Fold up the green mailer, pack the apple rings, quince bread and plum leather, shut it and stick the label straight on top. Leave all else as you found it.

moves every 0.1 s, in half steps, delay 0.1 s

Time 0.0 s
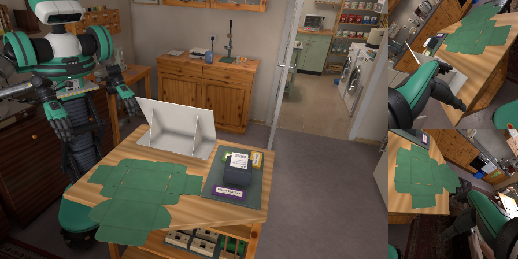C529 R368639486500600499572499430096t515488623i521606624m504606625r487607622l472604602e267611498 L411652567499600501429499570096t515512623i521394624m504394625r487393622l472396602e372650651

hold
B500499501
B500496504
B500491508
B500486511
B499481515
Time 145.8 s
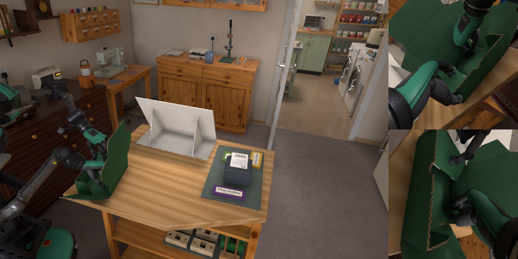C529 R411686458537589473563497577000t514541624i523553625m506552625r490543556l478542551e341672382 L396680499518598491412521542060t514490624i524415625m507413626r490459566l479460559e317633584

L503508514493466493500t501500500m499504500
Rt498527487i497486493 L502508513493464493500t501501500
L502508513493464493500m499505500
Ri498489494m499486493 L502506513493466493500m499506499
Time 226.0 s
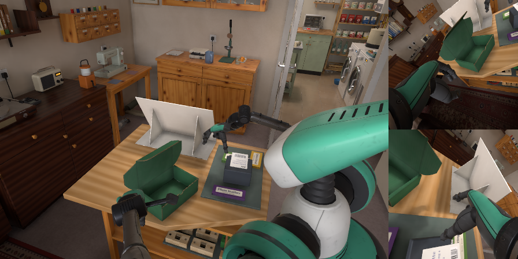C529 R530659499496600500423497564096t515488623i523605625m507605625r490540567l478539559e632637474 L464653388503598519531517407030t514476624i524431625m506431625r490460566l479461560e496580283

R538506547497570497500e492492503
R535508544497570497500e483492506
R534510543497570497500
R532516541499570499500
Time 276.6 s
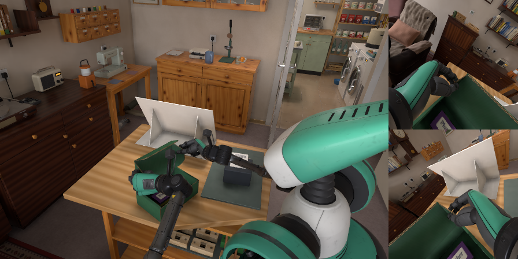C529 R489653477411543511512499599000t516540624i523556626m506554626r490543556l478542551e604674457 L455652437471543585595500532000t517458624i523442627m507444625r490457556l478458550e476663326

R481508477
hold
L516506518
hold
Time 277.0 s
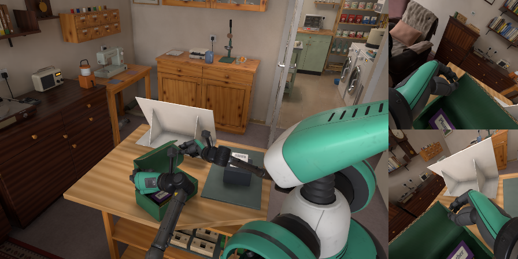C529 R489653476411544512513499599000t518542624i523559627m506557627r490543556l478542551e602675456 L456652438470544585594500534001t519456624i524439627m507440626r490457556l478458550e477663328

R482506481
R481506479 L518506519
R479506478
R479506478 L518506522
R478506477 L519506523
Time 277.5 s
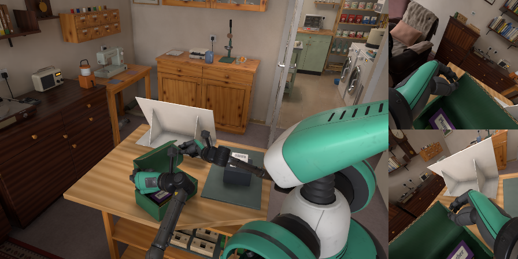C529 R488653476411544512513499599000t518543624i523559627m506557627r490543556l478542551e602675456 L456652438469544585594500534002t519456624i524438627m507440626r490457556l478458550e477663329

hold
hold
hold
R482506478497490500500
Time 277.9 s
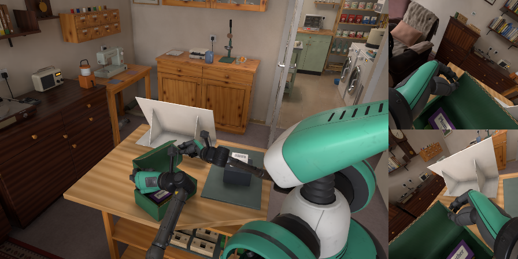C529 R488653476411544513514499599001t518543623i523560627m507558627r490543556l478542551e601675456 L456652438469544584594500534003t520456624i524437627m507439627r490457556l478458550e477663330

R481506477497494500500 L519506521501514499500
R479506475497498500500 L519506521501516499500
R479506472499500501500 L519506521501518499500
R479506472497502500500 L522506521501520499500
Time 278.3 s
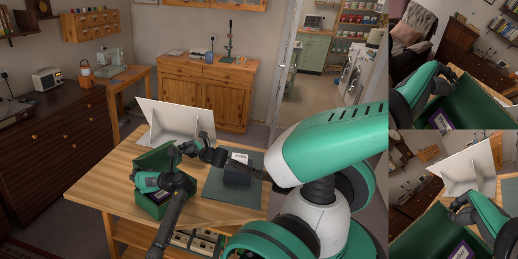C529 R487653475412544517518499598001t518543623i523560627m507558627r490543556l478542551e599675455 L455652439470544585594500533003t520456624i524437627m507439627r490457556l478458550e477663329

R479506472496502502500 L523506522501520499500
R479506475497500500500
R481506477499496501500 L522506521500516497500
hold
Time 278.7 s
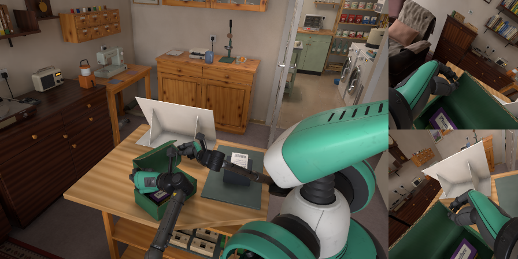C529 R487653474414544525527499596001t518544623i523561627m507559627r490543556l478542551e595676453 L456652439472544586595501531003t520456623i524436628m507438627r490457556l478458550e477663328

hold
R485508475 L527508518
R489510471 L532512513
R497518465 L541520506
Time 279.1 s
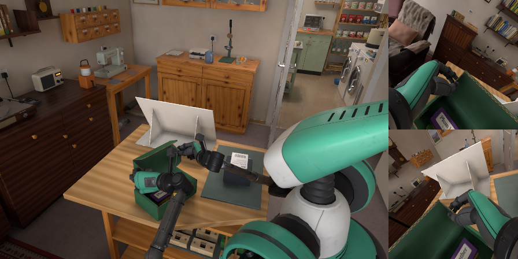C529 R487653474414543526528499596002t518544623i523562627m507560628r490543556l478542551e594676452 L456652438473544586595501530004t520456624i524436628m507438627r490457556l478458550e477663328

R506524459 L548526498
R510532454496488499500e520510497 L552534494
R508540456 L551542496
R507546460 L547548497498514496500e505506477
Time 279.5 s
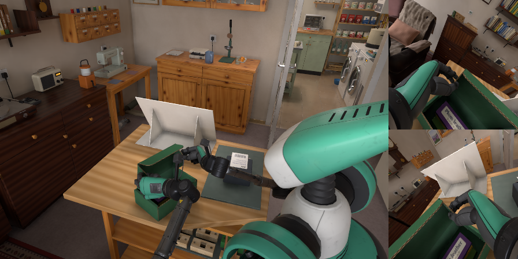C529 R492656469413542526527498596004t517544623i524564628m508562629r490543556l478542551e598678451 L462655434473543586595501530005t519456624i525434628m507437628r490457556l478458550e478665324

R506552464 L541552500
R505556472496486496500 L534556499
R505558477496484496500 L528560499
R505556486494482495500 L521558501
